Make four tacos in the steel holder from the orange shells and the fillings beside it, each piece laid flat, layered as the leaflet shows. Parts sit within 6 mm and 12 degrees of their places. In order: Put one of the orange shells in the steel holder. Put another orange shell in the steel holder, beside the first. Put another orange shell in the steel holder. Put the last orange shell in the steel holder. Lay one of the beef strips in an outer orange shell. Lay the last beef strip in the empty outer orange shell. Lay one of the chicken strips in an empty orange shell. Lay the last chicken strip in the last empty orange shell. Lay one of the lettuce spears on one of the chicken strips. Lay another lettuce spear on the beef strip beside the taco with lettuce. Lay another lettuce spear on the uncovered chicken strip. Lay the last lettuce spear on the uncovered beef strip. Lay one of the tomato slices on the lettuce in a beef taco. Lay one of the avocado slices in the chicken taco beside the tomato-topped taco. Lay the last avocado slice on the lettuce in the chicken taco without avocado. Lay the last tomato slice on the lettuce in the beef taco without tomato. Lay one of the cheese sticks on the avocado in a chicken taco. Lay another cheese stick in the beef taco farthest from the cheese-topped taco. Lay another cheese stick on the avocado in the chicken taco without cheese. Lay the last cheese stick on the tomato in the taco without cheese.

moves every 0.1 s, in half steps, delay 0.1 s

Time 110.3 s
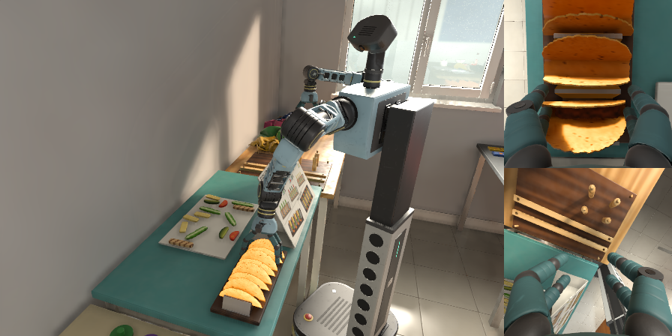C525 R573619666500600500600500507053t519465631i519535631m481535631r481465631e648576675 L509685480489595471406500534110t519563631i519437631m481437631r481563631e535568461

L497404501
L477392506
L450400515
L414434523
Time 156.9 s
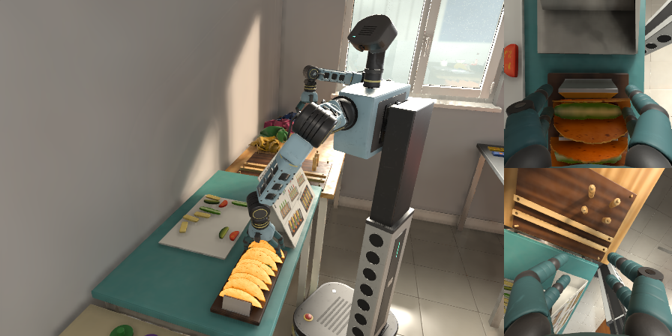C525 R573619666500600500600500507053t519465631i519535631m481535631r481465631e648576675 L512683487512594532594500466108t519563631i519439632m481438632r481562632e541565459

hold
L503490499m500499500
L503474499
L502444501
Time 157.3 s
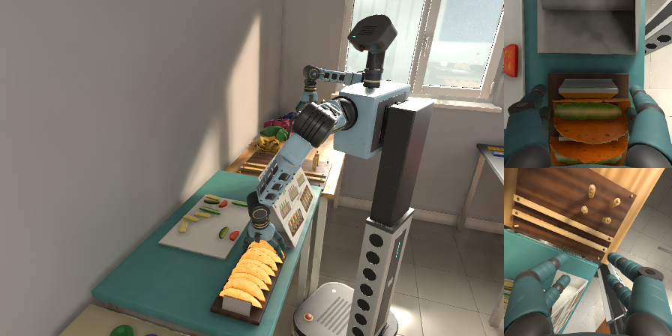C525 R573619666500600500600500507053t519465631i519535631m481535631r481465631e648576675 L512683487512594532594500466112t519566631i519434631m481434631r481566631e541564459

L499406502500504500500
L481394506500520500500e542448501
L453412512500544500500
L427446519500568500500
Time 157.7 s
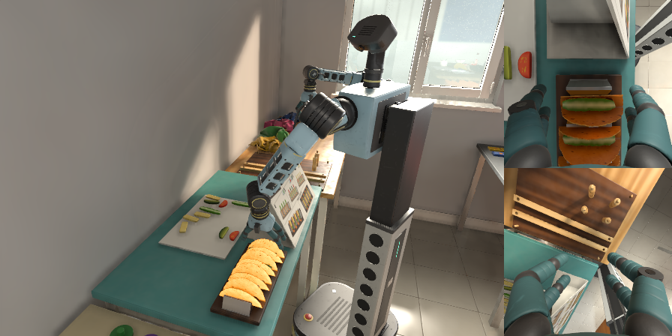C525 R573619666500600500600500507053t519465631i519535631m481535631r481465631e648576675 L510670488513594531592500461112t519566631i519434631m481434631r481566631e547556459

L408476523500582500500
L399494522501590498500
L398502524500592500500
L398504524500592500500
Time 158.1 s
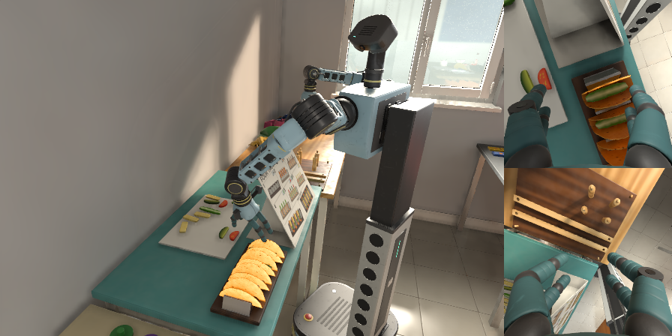C525 R573619666500600500600500507053t519465631i519535631m481535631r481465631e648576675 L497666491525594523568500427112t519566631i519434631m481434631r481566631e535563462

L398502524499592502500
L398502524499590502500
L397504526499592502500
L402506529499592502500
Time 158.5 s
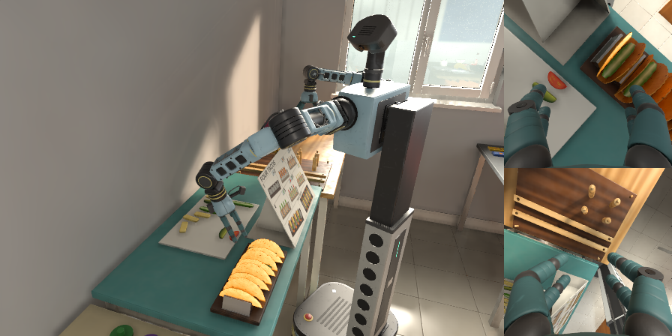C525 R573619666500600500600500507053t519465631i519535631m481535631r481465631e649576675 L481666494534594509525500403112t519566631i519434631m481434631r481566631e521574470

L409506537499592502500
L423504546499592502500
L435504557499592502500
L450504571499592502500
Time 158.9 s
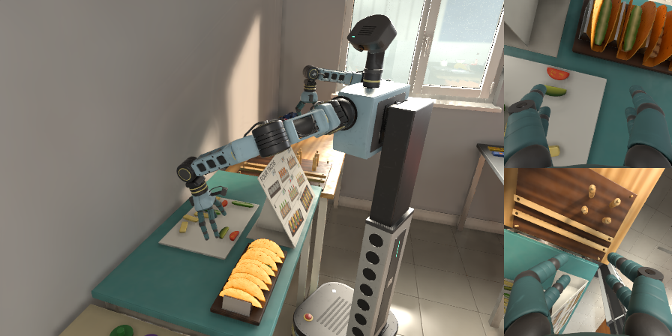C525 R573619666500600500600500507053t519465631i519535631m481535631r481465631e649576675 L466667499534594492476501403112t519566631i519434631m481434631r481566631e512583480

L464504583499592502500
L477504594499592502500e469522556
L484504602501592503500
L490502607501592503500
